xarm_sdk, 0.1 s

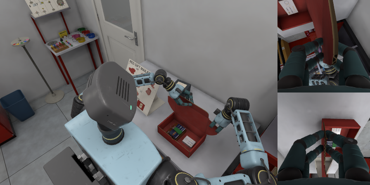R 540 -169 192, 1 23 -97, -100 4 0, 0, tips 19 -4 131, 19 8 131, -19 7 131, -19 -6 130. L 537 -2 267, 25 -72 -65, 92 -4 39, 0, tips 18 6 130, 19 -6 131, -19 -5 130, -19 8 130. Base. Camera -68 -279 991, 47 54 -70, 69 -72 -8
right.set_servo_cartesian([540.3, -169.4, 192.3, 179.9, 13.0, -92.3])
right.set_gripper_position(0)
right.move_thumb(18.7, -4.1, 130.5)
right.move_index(18.6, 8.1, 131.0)
right.move_middle(-18.6, 6.5, 130.5)
right.move_ring(-18.6, -5.8, 130.3)
left.set_servo_cartesian([537.3, -1.7, 267.0, 149.2, 40.7, 66.5])
left.set_gripper_position(0)
left.move_thumb(18.4, 6.2, 129.9)
left.move_index(18.6, -6.1, 131.2)
left.move_middle(-18.6, -4.7, 129.6)
left.move_ring(-18.6, 7.5, 130.4)
base.move(0.0, 0.0, 0.0)

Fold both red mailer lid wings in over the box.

right.set_servo_cartesian([540.5, -170.0, 192.9, 179.8, 13.0, -92.3])
right.move_thumb(18.6, 22.4, 112.7)
right.move_index(18.6, -29.5, 102.2)
right.move_middle(-18.6, -28.8, 102.0)
right.move_ring(-18.6, 29.3, 102.8)
left.set_servo_cartesian([528.7, -1.1, 262.9, 129.1, 32.3, 53.9])
left.move_thumb(18.4, -18.2, 114.3)
left.move_index(18.6, 32.7, 99.6)
left.move_middle(-18.6, 28.5, 103.2)
left.move_ring(-18.6, -28.0, 103.2)
base.move(0.1, 0.0, 0.0)
